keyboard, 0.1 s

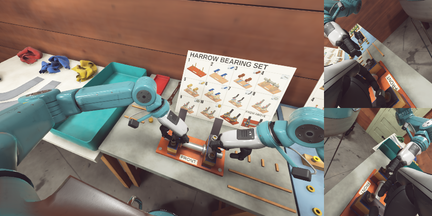R 202 437 184, 1 100 0, -94 1 35, 13, tips 18 27 107, 17 67 108, 6 43 74. L 44 462 248, 0 100 1, -93 0 36, 5, tips 18 -32 106, 18 -60 108, 6 -45 63. Base. Camera 565, 0 75 66, 100 0 0

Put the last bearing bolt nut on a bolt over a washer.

R> x1 L> x5
